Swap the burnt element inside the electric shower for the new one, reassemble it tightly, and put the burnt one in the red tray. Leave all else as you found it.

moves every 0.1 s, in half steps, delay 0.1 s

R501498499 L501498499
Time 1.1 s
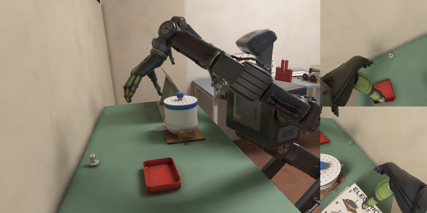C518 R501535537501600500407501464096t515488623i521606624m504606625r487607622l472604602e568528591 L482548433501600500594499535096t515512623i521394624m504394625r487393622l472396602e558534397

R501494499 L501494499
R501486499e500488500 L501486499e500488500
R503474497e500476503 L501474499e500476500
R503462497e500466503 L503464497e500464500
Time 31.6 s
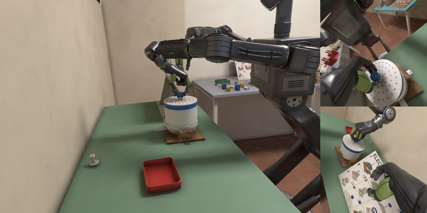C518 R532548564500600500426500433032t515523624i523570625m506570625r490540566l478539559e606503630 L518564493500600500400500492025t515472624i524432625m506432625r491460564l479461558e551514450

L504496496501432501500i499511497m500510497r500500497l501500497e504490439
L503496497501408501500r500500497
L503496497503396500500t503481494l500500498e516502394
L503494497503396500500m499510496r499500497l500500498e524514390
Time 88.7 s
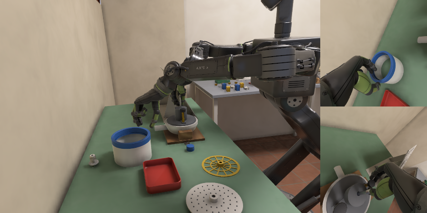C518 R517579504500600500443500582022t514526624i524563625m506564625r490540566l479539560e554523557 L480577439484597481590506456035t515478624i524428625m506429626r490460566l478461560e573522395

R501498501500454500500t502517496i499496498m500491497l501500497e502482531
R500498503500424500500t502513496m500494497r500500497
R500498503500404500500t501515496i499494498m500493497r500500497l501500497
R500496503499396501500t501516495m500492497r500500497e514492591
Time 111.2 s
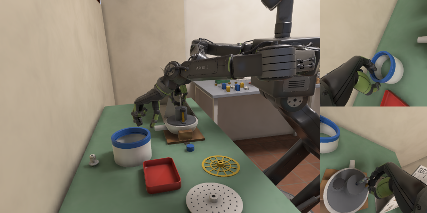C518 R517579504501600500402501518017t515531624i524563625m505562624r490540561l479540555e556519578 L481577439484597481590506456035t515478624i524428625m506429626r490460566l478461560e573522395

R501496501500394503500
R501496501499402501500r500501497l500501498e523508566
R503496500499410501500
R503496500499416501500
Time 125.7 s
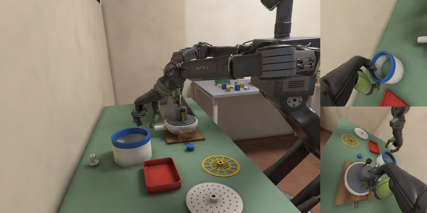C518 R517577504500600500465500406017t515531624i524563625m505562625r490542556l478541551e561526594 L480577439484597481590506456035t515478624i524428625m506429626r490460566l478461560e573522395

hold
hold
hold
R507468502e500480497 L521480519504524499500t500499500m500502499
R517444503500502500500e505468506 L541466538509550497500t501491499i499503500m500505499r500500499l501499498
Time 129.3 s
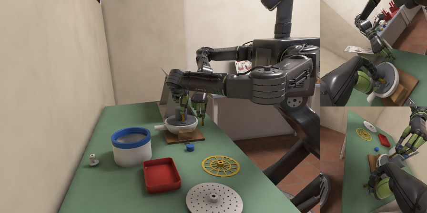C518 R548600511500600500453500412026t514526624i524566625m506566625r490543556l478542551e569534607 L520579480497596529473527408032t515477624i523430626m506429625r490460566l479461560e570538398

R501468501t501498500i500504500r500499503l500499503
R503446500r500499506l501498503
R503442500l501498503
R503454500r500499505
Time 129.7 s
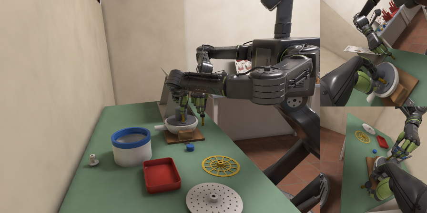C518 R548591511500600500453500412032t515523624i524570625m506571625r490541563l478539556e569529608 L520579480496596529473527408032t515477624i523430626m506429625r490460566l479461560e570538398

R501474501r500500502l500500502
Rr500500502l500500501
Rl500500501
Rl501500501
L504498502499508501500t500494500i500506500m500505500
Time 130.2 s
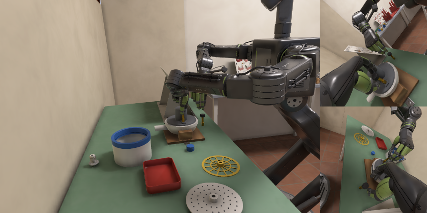C518 R548588512500600500453500412032t515523624i524570625m506571625r490540566l478538558e569527608 L520579480496596529473527408032t515477624i523430626m506429625r490460566l479461560e570538398

Rl500501501 L503498503494544511500
L501498504491580522500t500494500i500507500m500505500e448492570
L500498506491582522500t500495500i500507500m500500499
L500498503489566518500t500501500i500506500m500499500
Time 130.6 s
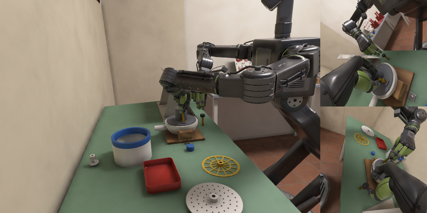C518 R548587511500600500453500412032t515523624i524570625m506571625r490540566l478539559e569527608 L520579480497596527437519425021t516472625i524436626m506434626r490460566l479461560e562537409

L503500503490550512500t500497499i500503499m500502499
L503498500493540510500t500488496i499507497m500507498r500500498l500500498
L501498499496528507500t501479493i498510496m499511496r500500497e486490529
L501498501498514504500t501478493i498510496l501500497
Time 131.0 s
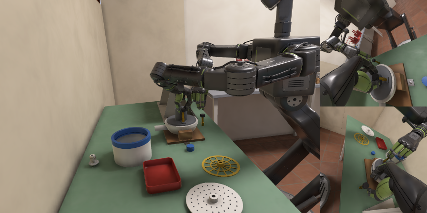C518 R548588512500600500453500412032t515523624i524570625m506571625r490540566l478539560e569526608 L520579480497597523413509451018t516470624i524438626m506436625r490460565l479461559e557535417

L501498501500490497500t500482495i498509497m500508498r500500497
L503498500500464492500t499485495i499508497m500506498r500500497l501499497
L504498502502432485500t500483494i499509497m500508497e527504444
L504498502504408480500t500485495i499508497m500507497r500500497l500500498
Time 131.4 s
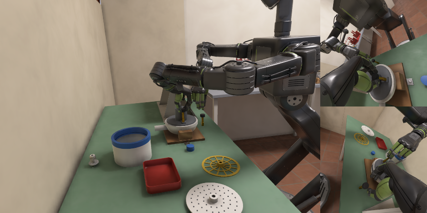C518 R548588511500600500453500412032t515523624i524570625m506571625r490540566l478539560e569527608 L520580480498598522422512438017t516470624i524439625m506436625r490460562l479460555e560535411

L503498500504398477500t501486496i498507498m500507498l500500498
L501498501504398477500t502484496i498508498m500508497r500499497l500500498e553494428
L500498503502402479500t502487496i498507498r500499497l500499498
L500498503501410480500t503486496i498508497l500499498e540464455
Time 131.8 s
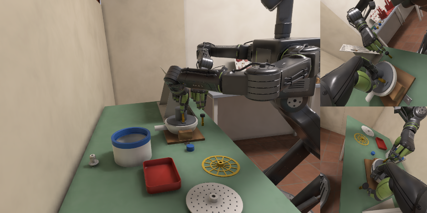C518 R548587511500600500453500412032t515523624i524570625m506571625r490540566l478539560e570527608 L520580480497598520489520403017t514469624i524438626m507435625r490459559l479460553e572534395

L498498504496420484500t502488497r500499498
L498496504489432488500t503485496i498509497m499510497l500499499
L500496506488440490500t502486496i499509497m499508497r499499499
L500496506488440490500t502483495i499511497m499509497r499498499
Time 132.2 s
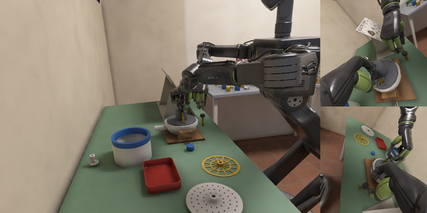C518 R548588512500600500453500412032t515523624i524570625m506571625r490540566l478539560e569527608 L520580480498599513545513411017t516469624i523438625m506436625r490458556l478459551e575523393

L500496503488440492500t501484495i499509497m500507497e488442525
R503498500 L501496501487438495500t500486496i498507498m500506499
L501496501487438495500i498506498
L501496501492432497500t502484495i498507498m500507498
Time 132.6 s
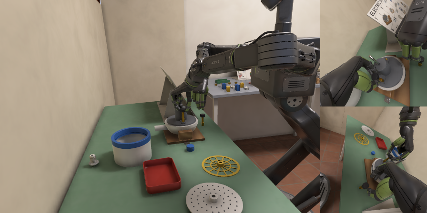C518 R548588512500600500453500412032t515523624i524570625m506571625r490540566l478539560e569527608 L520579481499600503579502439017t515470624i524440625m506436625r490457556l478458551e572513398

L499498499497420497500t502485495i499506498m500508497e469480546
L500498497501410499500t503483494i498508497m500509496
L502498496506402497500t502481493m500509496
L502498496513398496500t501480493i498510496m499510496e464494561
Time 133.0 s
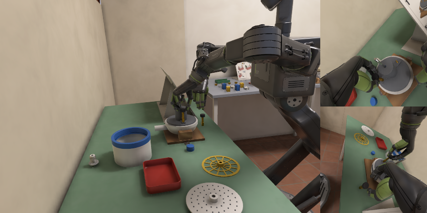C518 R548588512500600500453500412032t515523624i524570625m506571625r490540566l478539560e569527608 L520579481500600501600500496017t516469624i524439625m506436625r490457556l478458551e565511409

L502500493520394495500
L503500492524394491500e474508546
L504500493525394485500e477510543
L506500495520404484500
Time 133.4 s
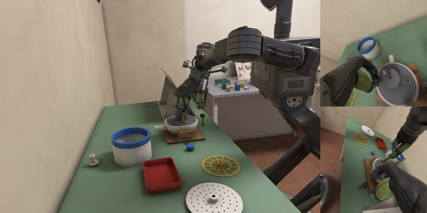C518 R548588512500600500453500412032t515523624i524570625m506571625r490540566l478539560e569527608 L519579481498599516572490568016t516470624i524440625m506437624r490457556l478458551e559512419

L506498497510444490500
L506498497i498508498m500508498
hold
hold
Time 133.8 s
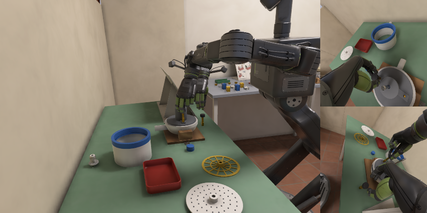C518 R548588512500600500453500412032t515523624i524570625m506571625r490540566l478539560e569527608 L519579480496598521543482588016t516470624i524440625m505438623r490457556l478458551e557513422

L504498499501504499500t500485495i498506498m500505499
L503498500503510500500t500495499i500502499m500502499
L504498499504528504500t500501500i500499500m500499500
L504496499504548510500t500503500i500496500m500497500
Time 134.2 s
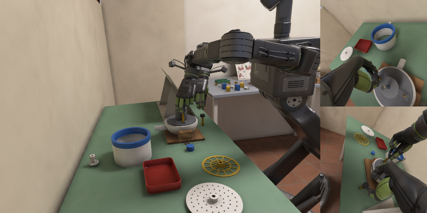C518 R548588512500600500453500412032t515523624i524570625m506571625r490540566l478539560e569527608 L519579480497598521548483586018t517471625i524440625m505437623r490457556l478458551e558513420

L503494500492572512500t499505500i500493500m500494501e520492462
L503492503477592513500t498506499i500491500m500491501r500501502l500500503
L504492507469602510500t498504499i500493500m501495501r500502506l500501504
L503494509469604507500t499501500i499497500m501499501r500502504l501502506e521486470
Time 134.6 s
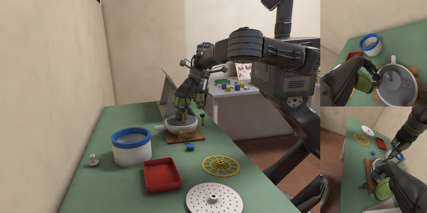C518 R548588512500600500453500412032t515523624i524570625m506571625r490540566l478539560e569527608 L520578480500599512588495546031t516477624i524431625m505430624r490457557l478458552e562511413

L501496504480604505500r500502506l501501503e531494452
L503496500494600503500m500501500r500501505
L504498496501590501500l500500502e540512441
L503498497504582502500e534506455
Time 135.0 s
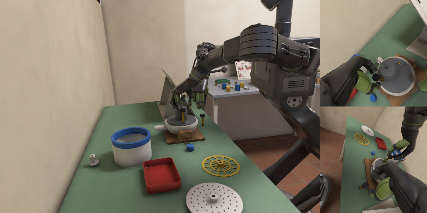C518 R548588512500600500453500412032t515523624i524570625m506571625r490540566l478539560e569527608 L520578481501600499596499472032t515477625i523430625m506430625r490460564l479460557e570511402

L501498499508574503500r500500501
L501498499514562506500
L502500496518556508500l501501501
L502500496520552506500
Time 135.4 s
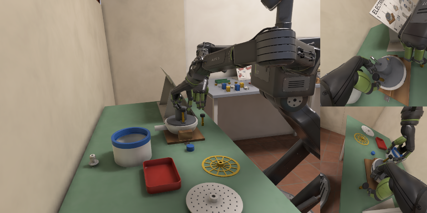C518 R548588512500600500453500412032t515523624i524570625m506571625r490540566l478539560e569527608 L520578481499600506569506427032t515477625i523430625m506430625r490460566l478460558e575516394

L500502494519552509500e512574475
L500502494518558513500e506594483
Re499502499 L502504493518560516500e502596496
L504502496516564518500e492590512
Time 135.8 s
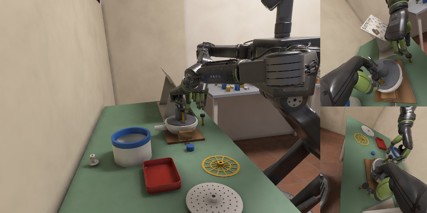C518 R548588511500600500453500412032t515523624i524570625m506571625r490540566l478539560e569527608 L520579480497598521533521408032t515477625i523430625m506430625r490460566l479461559e577534391

L503500497509580522500
L501500501501584524500
L501498504499552517500
L503496503498518507500
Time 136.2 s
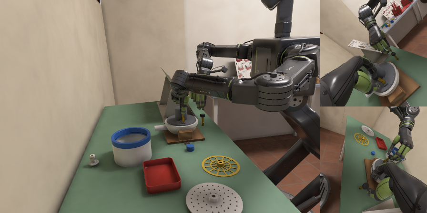C518 R548588511500600500453500412032t515523624i524570625m506571625r490540566l478539560e569527608 L520579480497595530476528407032t515477625i523430625m506430625r490460566l479461559e571543398

L504496502
hold
L501498501499510501500t500494500i500504501m500504501
L500500503494548514500
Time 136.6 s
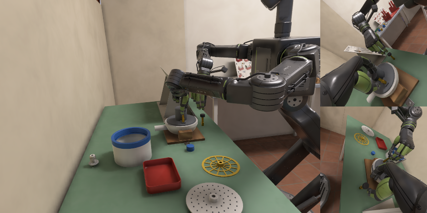C518 R548588511500600500453500412032t515523624i524570625m506571625r490540566l478539560e569527608 L520579480497596529472527408032t515477625i523430625m506430625r490460566l479461559e570543399

L500500503491580522500t500494500i500505500m500505500
L500498506489580521500t500495500i500507500m500500499e449484575
L501496504489564518500t499495500i500507500
L503496503491550514500t499500500i500506500m500498500
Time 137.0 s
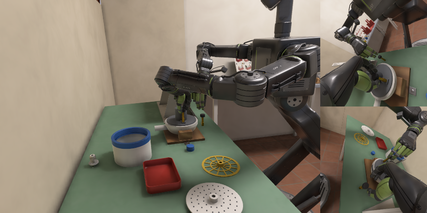C518 R548588512500600500453500412032t515523624i524570625m506571625r490540566l478539560e569527608 L520579480497597525427515433021t516471625i524436626m506434625r490460566l479461559e560540413

L503498500494538508500t500493498i500504498m500504499
L501498501497526506500t501485495i499506497m500508498r500499498l500500498
L501498501497512503500t502477492i498509496m500511497r500500497
L501498501499488499500t501478492i498510496l501500497
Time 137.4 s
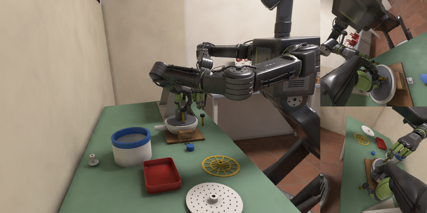C518 R548588511500600500453500412032t515523624i524570625m506571625r490540566l478539560e569527608 L520579480498597523412509454018t517470625i524438625m506436624r490460565l479461558e557539418

L504496502500460492500i498511497r500500497e514500468
Re499496496 L504498502502430485500m499509497r500500497l501499498
L504498502504408480500l500500498
L504498502504398477500r500500497l500500498
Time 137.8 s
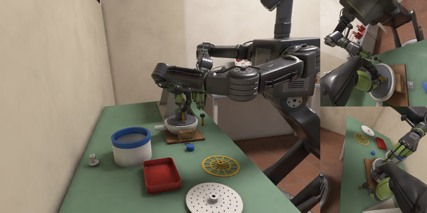C518 R548588511500600500453500412032t515523624i524570625m506571625r490540566l478539560e569526608 L520580480497598521437515424017t516469624i524438626m506436625r490460561l479460555e564540407

L501498501505396476500t501482495i498509497m500508497l500500498
L500496503502400479500t501486496i499508497m500507497r500499497l500499498e552486438
L498496504498406480500l500499498e538452453
Re500502500 L500496506493418484500t502485496m500509497r500499498e522424471
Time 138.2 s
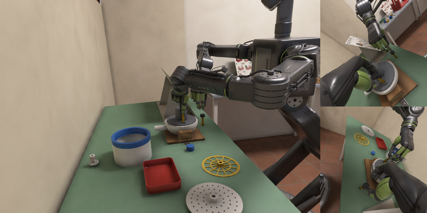C518 R548587511500600500453500412032t515523624i524570625m506571625r490540566l478539560e569526608 L520580480497598519509519402017t515468624i524438626m506435625r490460558l479460553e574536393

L500496506489430488500t502484495i498509497r500499498l500499499e507416493
L500496506488436490500t502483495m500509497l500499499
L498496504488440490500t502482494r500499499l500499499
L500496503488438492500r499498499e485448525
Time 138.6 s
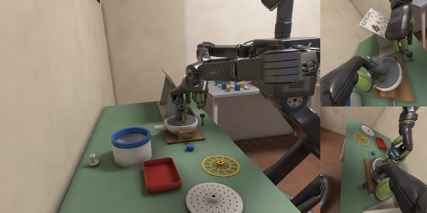C518 R548588512500600500453500412032t515523624i524570625m506571625r490540566l478539560e569526608 L520580481499600509558508419017t515469624i524438625m506436625r490458556l478459551e575521394

L500496503487436495500t502481493i498509497
L500496503490434495500t503480493
L500496500494424497500t502485495i498505498m500506498
L499496499499412499500t503484495m500507498e464484550
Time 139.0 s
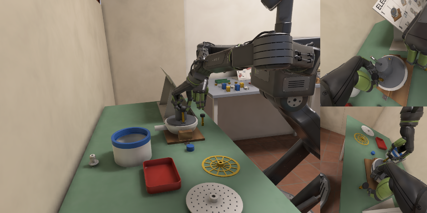C518 R548588512500600500453500412032t515523624i524570625m506571625r490540566l478539560e569526608 L520579481500600500590500455016t515469624i524439625m506436625r490457556l478458551e570515400

L501496499504404499500t502482494i498508497m500507497
L500496497510396499500t501480493i498509497m500508497e459490565
L500496497517394495500
L500496494523394492500e471504551
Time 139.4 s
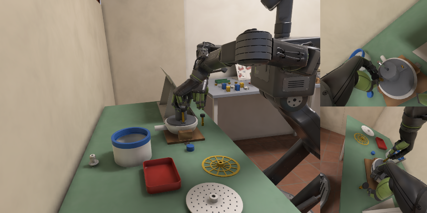C518 R548588512500600500453500412032t515523624i524570625m506571625r490540566l478539560e569526608 L520579481499600506596499528016t517469624i524439625m506437624r489457556l478458551e561513413

L502498493524394488500t501478492i498510497
L502498493523396484500i498509497
L503498497515426486500t501481494i499506498m500506499e486510526
L504498499507470493500t501484495i499505498m500504499
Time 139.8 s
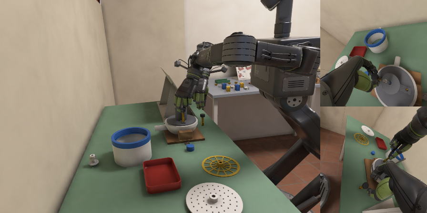C518 R548588512500600500453500412032t515523624i524570625m506571625r490540566l478539560e569526608 L519579481497598521550483585017t516470625i523440625m506437623r489457556l478458551e557516421

L504498499t502483495
Lt502482494m500505499
Lt502483494
L504498499500502500500t500492498i499503500m500502500
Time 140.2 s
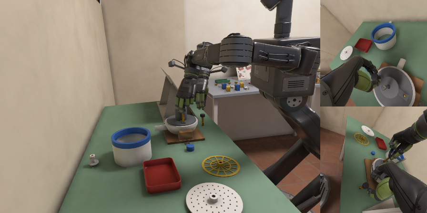C518 R548588512500600500453500412032t515523624i524570625m506571625r490540566l478539560e569526608 L519579481497598522544481588017t516470625i524439625m506437623r489457556l478458551e557515421

L504498499501506501500t500501500i500499500m500499500
L504498499501522504500t500503500i500498500m500497500
L503498497503540509500t500504500i500496500m500495500
L501496499494562511500t499507500i500493500m500492501r500501502l500501501
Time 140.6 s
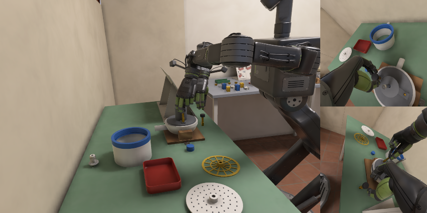C518 R548588512500600500453500412032t515523624i524570625m506571625r490540566l478539560e569526608 L519579481497597522554483582022t516472625i524437625m506434624r489457556l478458551e558516417

L503492503480584513500i500493500m500494501r500502506l501502505e518484470
L503492506471600513500t499503499m500499501r500501504l500501504e521478470
L503492506467602509500t499500499r501503504l501501503e521484470
L504494504476602506500r501502504l501502503e527496459
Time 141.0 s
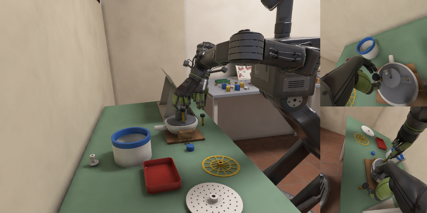C518 R548588512500600500453500412032t515523624i524570625m506571625r490540566l478539560e569526608 L520578481500600508594497533034t515478624i524430625m506429625r490459560l478460555e563512411

L503496503489602502500t500499500l501502503
L501498499499594501500r500500502
L502498496504586502500r500500502l500500502e539506450
L502498496507580502500
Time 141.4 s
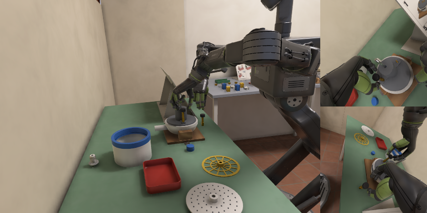C518 R548588512500600500453500412032t515523624i524570625m506571625r490540566l478539560e569526608 L520578481500600499592499461032t515477624i524429625m506430625r491461564l479462558e571514399

L503498497513568505500r500499501l500499501
L502500496518558505500r499499501l500499501
L500502494520554506500
L500502494519554509500e511570479
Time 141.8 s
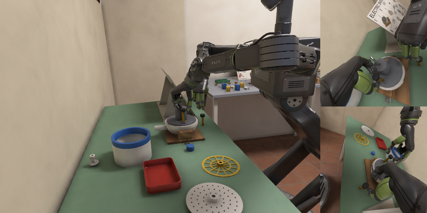C518 R548588512500600500453500412032t515523624i524570625m506571625r490540566l478539560e569526608 L520578480499600509562508422032t515477624i524429625m506430625r490460566l479461559e576520393

L502502496519558512500e506590483
L503502494519560515500e503594497
L502502496518564519500e492586512
L503502497511576523500
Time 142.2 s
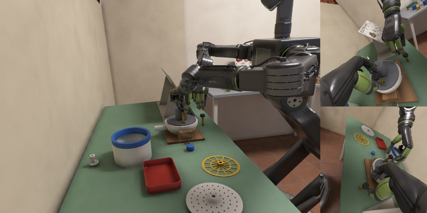C518 R548587511500600500453500412032t515523624i524570625m506571625r490540566l478539560e569526608 L520579480497597525522525406032t515477624i524429625m506430625r490460566l478461560e577539392

L503500500501584524500
L501496504498556518500
L501498504498522507500
hold
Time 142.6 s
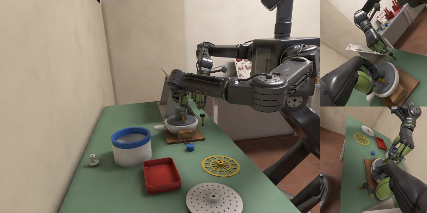C518 R548588512500600500453500412032t515523624i524570625m506571625r490540566l478539560e569526608 L520579480497596529474528408032t515477624i524429625m506430625r490460566l478461560e570543398

L503496500
L503496500500506503500t500496500i500504500m500504500
L501498501495542513500
L500500503489580524500t500496500i500504500m500504500
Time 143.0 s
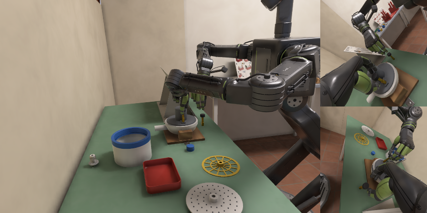C518 R548588511500600500453500412032t515523624i524570625m506571625r490540566l478539560e569526608 L520579479497596529467526409029t515475624i524431625m506432625r490460566l478461560e568543402

L500498506488582522500t500496500i500504500m500499500
L501498504488566517500i500504500
L503498503491550511500t500496500i500504500
L504498502494540508500t500501500i500504500
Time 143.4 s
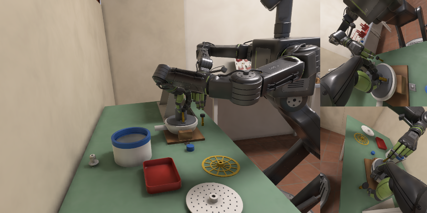C518 R548588512500600500453500412032t515523624i524570625m506571625r490540566l478539560e569526608 L520579480497597524421513440023t515471624i524436625m506431625r490460566l478461560e559541415

L503498500496528507500t500497499i499501500m500502500e485482528
L501498501498514504500t500489497i499504499m500506499r500500498l501500498
L501498501499490499500t501481494i498507497m499509497r500500497
L504498502500464492500t500490497i499505498m500504498l501500497
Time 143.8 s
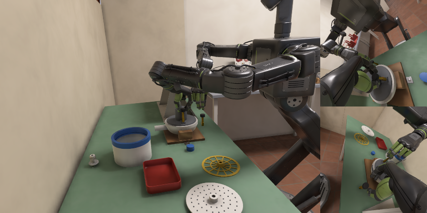C518 R548588512500600500453500412032t515523624i524570625m506571625r490540566l478539560e569526608 L520579480498597522412509453019t516470624i524437625m506434625r490460565l479461559e557539418

L504498502503432486500t500489497i499506498r500500497
L504498502504408480500t501488497m500503499r500500497l501500497
L504496502504398477500t501486496i499507498m500505499e554508420
L503496503505398476500t503486496r500500497l500500498
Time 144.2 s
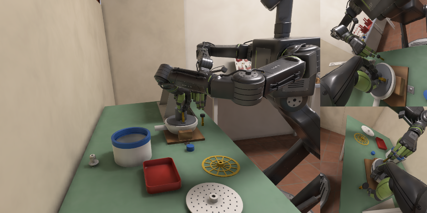C518 R548588511500600500453500412032t515523624i524570625m506571625r490540566l478539560e569526608 L520580480497598521451517414018t514469624i524437625m506434624r490460561l479461555e566542403

L501496504502402479500i499508498m499507498l500500498
L500496503499410482500r500499497l500500498e540470452
L498496504495418483500i498509497m499507497l500499498
L500496506489426485500t503486496r500499498
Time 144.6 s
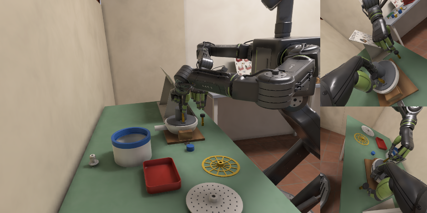C518 R548588511500600500453500412032t515523624i524570625m506571625r490540566l478539560e569526608 L520579480498598518521518404017t515468623i524437626m506434625r490460558l479461553e575536392

L500496506486432488500r500499498l500499499e496454498
L500496506485432490500t503483495i498510497l500499499
L501496504485430492500t503482494r500499499l500499499e481456521
L500496503487428495500t503480494i498511497m500507498r500498499l500499499
